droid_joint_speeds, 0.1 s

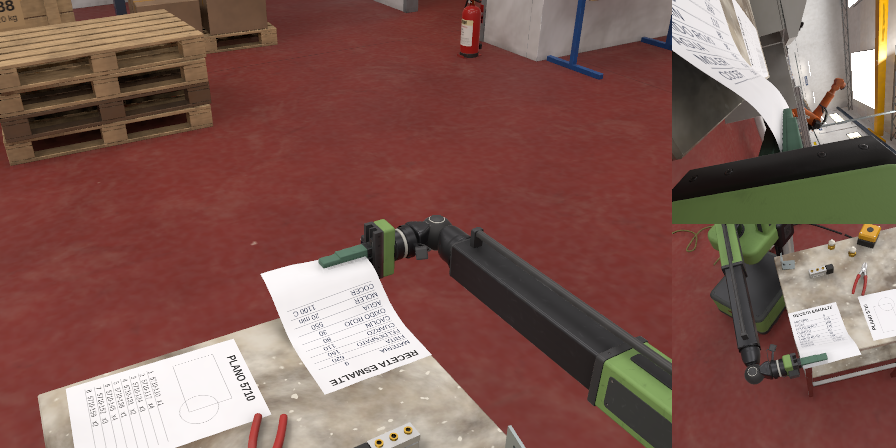R joints -47 358 90 -88 0, 473 818 871, -71 71 0, 1 0 100, 2. Torso joints 370. Camera -572 418 1611, 81 29 -50, 32 -95 -3

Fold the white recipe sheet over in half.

[0.00, -0.001, 0.01, 0.00, 0.00, 1.00, -0.004]
